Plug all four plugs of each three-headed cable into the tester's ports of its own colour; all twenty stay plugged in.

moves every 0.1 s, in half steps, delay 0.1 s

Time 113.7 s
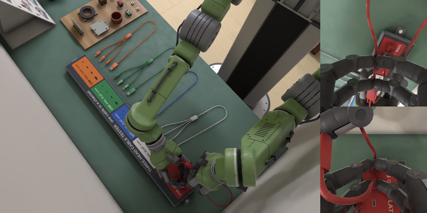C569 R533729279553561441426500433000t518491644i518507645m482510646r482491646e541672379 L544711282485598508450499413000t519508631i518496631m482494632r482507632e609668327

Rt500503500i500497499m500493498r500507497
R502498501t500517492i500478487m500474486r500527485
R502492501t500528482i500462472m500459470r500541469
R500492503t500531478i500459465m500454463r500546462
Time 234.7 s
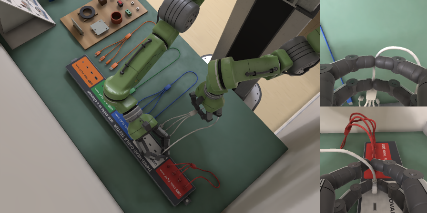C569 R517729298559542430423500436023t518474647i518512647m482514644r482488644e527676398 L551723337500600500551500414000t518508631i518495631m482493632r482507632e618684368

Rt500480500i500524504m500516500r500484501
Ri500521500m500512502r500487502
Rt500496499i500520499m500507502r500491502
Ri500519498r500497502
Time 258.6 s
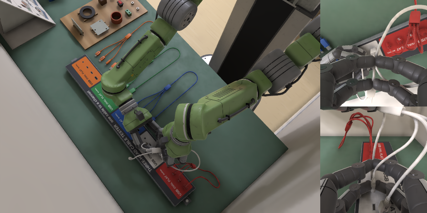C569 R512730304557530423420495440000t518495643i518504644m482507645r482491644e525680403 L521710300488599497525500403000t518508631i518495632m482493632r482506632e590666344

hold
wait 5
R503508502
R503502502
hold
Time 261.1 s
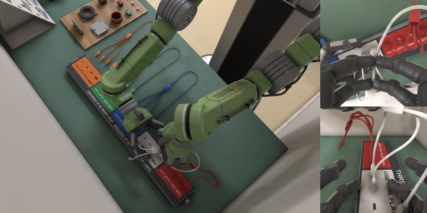C569 R513730304557530423420496440086t518454646i518556647m482528646r482472646e526680403 L521711299488599497525500403000t518508631i518495632m482493632r482506632e590666344

hold
hold
hold
hold
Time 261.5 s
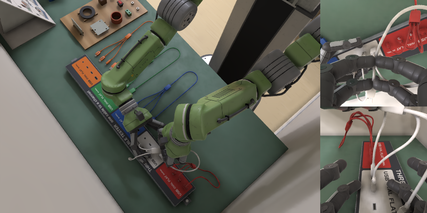C569 R513730304557530423420496440087t518454646i518557647m482528646r482472647e526680403 L521711299488599497525500403000t518508631i518495632m482493632r482506632e590666344

R485490524
R466480547
R446472557502504501500
R432470552506508502500 L501498506499498502500
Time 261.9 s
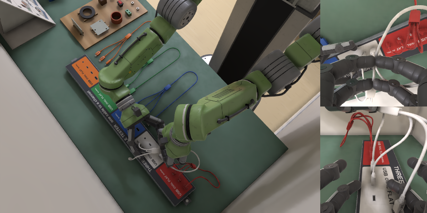C569 R508728309556530423420496440087t518454646i518557647m482528646r482472647e525680407 L521711299488599497525500403000t518508631i518495632m482493632r482506632e590666344

R421474534510514503500 L499498524499486502500
R411474514513520502500 L496498546500472500500
R407478501515522503500 L493500557500464500500
R413478500515522503500 L491500556500466500500t500492495i500512492m500513492r500487492
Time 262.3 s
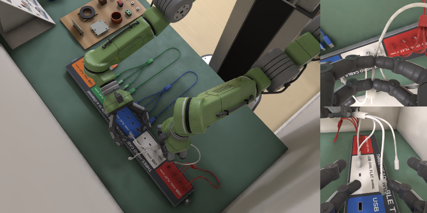C569 R490723315547537420414499449087t518454646i518557647m482528646r482472647e519676409 L520711305489599496537500407000t518508631i518495632m482493632r482506632e590669349

R446486500510516503500 L496500536500478500500t500490494i500514490m500515490r500486490
Lt500489493i500516489m500517488r500484489
R501498498 Lt500490494i500514490m500516490r500485490
Lt500493495i500511493m500512492r500489493
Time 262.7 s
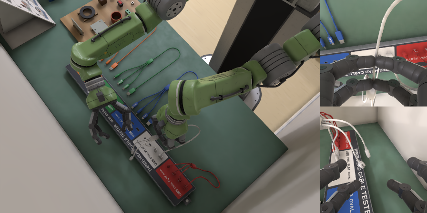C569 R480721315539542418410500457087t518454646i518557647m482528646r482472647e517674408 L519711311489599494549500413000t518508631i518495631m482493632r482506632e590670351

hold
hold
R503498502 L503498502
hold
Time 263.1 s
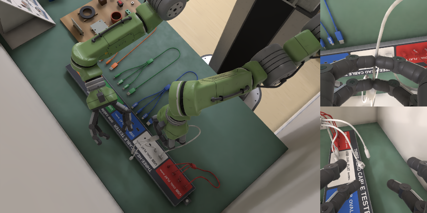C569 R480721314539542418410500457087t518454646i518557647m482528646r482472647e517674408 L519711311489599494549500413000t518508631i518495632m482493632r482506632e590670351

hold
hold
hold
hold
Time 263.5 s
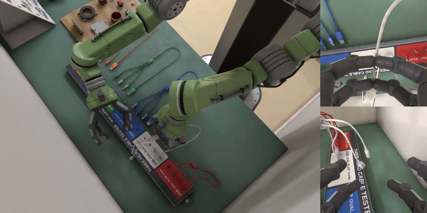C569 R480721315539542418410500457087t518454646i518557647m482528646r482472647e517674408 L519711311489599494549500413000t518508631i518495632m482493632r482506632e590670351

hold
hold
R519506494492510504500t500506500i500495500m500496500r500505500
R536512489484522508500t500512500i500490500
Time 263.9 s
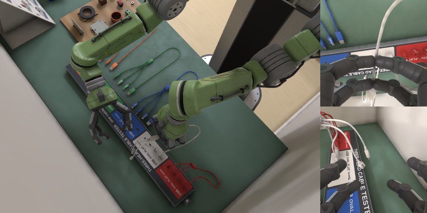C569 R480721314537541417409498459086t518455646i518556647m482528646r482473647e519675409 L519711311489599494549500413000t518508631i518495632m482493632r482506632e590670351

R547518490481528509500t500512500i500489500m500496500r500505500
R546512489478528509500t500512500i500489500m500496500r500504500
R546516489478528509500t500512500i500489500m500496500r500503500
R542516486478528509500t500512500i500488500
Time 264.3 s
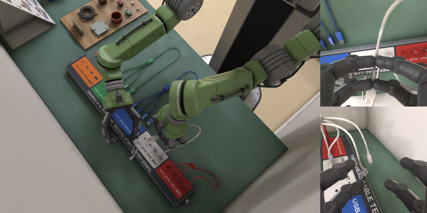C569 R489724311517531406403488478057t518470647i518543647m482523646r482478647e535685418 L519711312489599494549500413000t518508631i518495632m482493632r482506632e590670351

R539518481480526507500t500505500i500488500
R533516475482522507500t500505500i500488500
R521514471i500488499
R511508471496506502500i500488499
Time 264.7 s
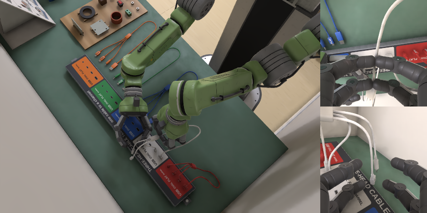C569 R495728306502521402402482494035t518478647i518529647m482521646r482479646e543690421 L519711311489599494549500413000t518508631i518495632m482493632r482506632e590670351

R501500481t500511496i500485495m500483494r500517494
R502500494t501500500i500499500m500499500r500501500
Rt501500500i500500501m500501500r500499500
Rt500495502i500502503m500508503r500492503
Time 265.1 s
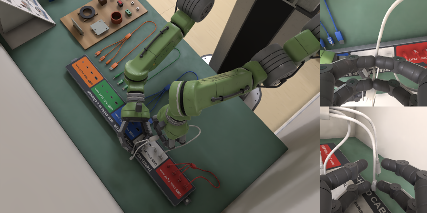C569 R495728303501520402402482495024t519482646i518522645m482516645r482484645e543690420 L519711311489599494549500413000t518508631i518495632m482493632r482506632e590670351

Ri500499501
hold
Rt500502500i500497500m500498500r500502500
Rt500505500i500495500m500495500r500505500
Ri500495500
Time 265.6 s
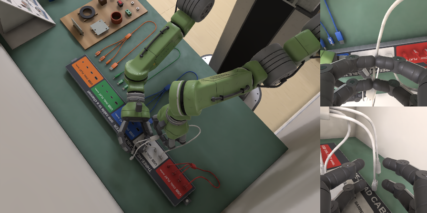C569 R495728304501520402402482495023t518481646i518520647m482519646r482481647e543690420 L519711311489599494549500413000t518508631i518495632m482493632r482506632e590670351

Rt500504500i500495500m500496500r500505500
Rt500504500i500495500m500495500r500505500
Rt500504500i500495500m500495500r500505500
Rt500504500i500495500m500495500r500505500
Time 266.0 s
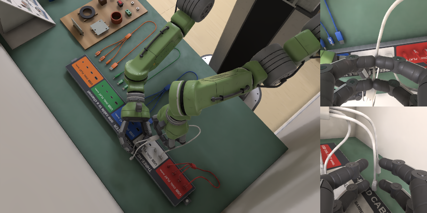C569 R495728304501520402402482495012t518487646i518514647m482514646r482487647e543690420 L519711311489599494549500413000t518508631i518495632m482493632r482506632e590670351

Rt500504500i500495500m500495500r500505500
Rt500504500i500495500m500499500r500501500
Rt500504501i500495500
Rt500504500i500495500m500500499
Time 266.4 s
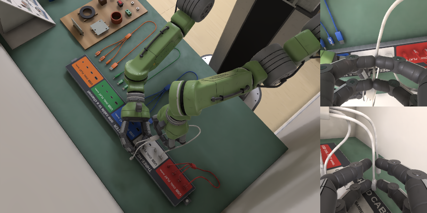C569 R495728304501520402402482495001t518492646i518509647m482512647r482489647e543690420 L519711311489599494549500413000t518508631i518495632m482493632r482506632e590670351

Rt500504498i500493497m500491496r500509496
Rt500517489i500474483m500470484r500530483
Rt500523484i500466475m500463476r500537475
Rt500517490i500475484m500472484r500528484
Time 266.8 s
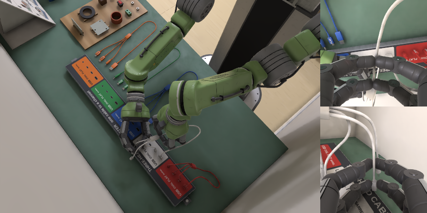C569 R495728304501520402402482495000t518494645i518505645m482509646r482492646e543690420 L519711311489599494549500413000t518508631i518495632m482493632r482506632e590670351

Rt500509495i500486492m500481491r500518491
Rt500501499i500496498m500491497r500509497
R502498501501498498500t500498500i500500499m500495499r500505499 L503498500
R503492500506488499500 L500500493500506500500
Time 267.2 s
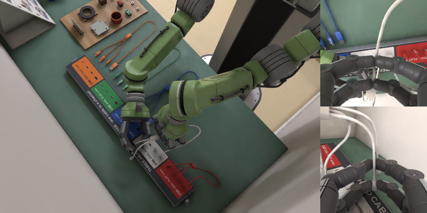C569 R495728304501520402402482495000t518493645i518505645m482510647r482491646e543690420 L519711311489599494549500413000t518508631i518495632m482493632r482506632e590670351

R502486497513476499500 L501500486500512500500
R504482498517470497500i500499500 L499500482500514500500
R509486502518470499500t500517491i500476486m500470483r500529483 L499500482500514500500
R516490509518470499500t500532477i500458464m500452460r500547460 L499500482499514502500
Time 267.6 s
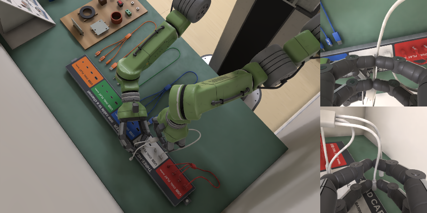C569 R496726303517528406404485478000t518492645i518506645m482511647r482491647e536685415 L518711308489599495542500409000t518508631i518495632m482493632r482506632e589669349

R522492511517468497500t500535471i500455454m500448450r500551450 L500500483499514502500
R523492512517468497500t500529477i500461464m500453460r500546460 L500500483500514500500
R526494512518470499500t500531476i500458461m500451457r500548457 L500500483500514500500
R528498513518470499500t500536469i500453450m500447445r500552446 L499500482500516500500
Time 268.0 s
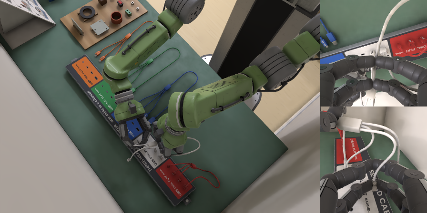C569 R500725306537539416411490456000t518495643i518504643m482509646r482493646e531681410 L518712305489599496533500405000t518508631i518495632m482493632r482506632e588667347

R532500511517470497500 L499500482499516502500
R533504509514472498500 L499500482499514502500
R534508508513476499500 L500500483500512500500
R522506507508486499500t501536470i500452450 L503500490500508500500
